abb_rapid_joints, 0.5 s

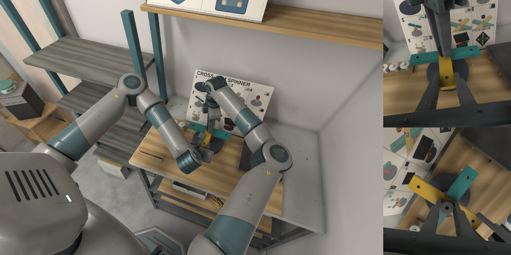R joints 88 15 -79 77 -95 99 117, 687 -41 131, 0 0 -100, -83 -56 -1, 31. L joints 98 1 -108 117 -132 100 127, 594 -54 116, 76 11 -64, 14 -99 0, 36. Torso joints 695. Camera 119 -234 851, 56 29 -77, 48 -88 2
T_ROB_R: MoveAbsJ [87.6,14.7,-78.9,76.7,-95.0,99.3,117.2], vmax, fine, tool0;
T_ROB_R: g_MoveTo 30.6;
T_ROB_L: MoveAbsJ [98.0,1.4,-108.5,117.3,-132.2,100.1,126.7], vmax, fine, tool0;
T_ROB_L: g_MoveTo 35.6;
Set_torso [695.0];

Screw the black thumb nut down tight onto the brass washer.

T_ROB_R: MoveAbsJ [86.9,14.5,-77.6,76.6,-96.1,100.3,167.2], vmax, fine, tool0;
T_ROB_R: g_MoveTo 0.2;
T_ROB_L: MoveAbsJ [97.9,1.3,-108.5,117.2,-132.1,100.2,126.8], vmax, fine, tool0;
T_ROB_L: g_MoveTo 0.0;
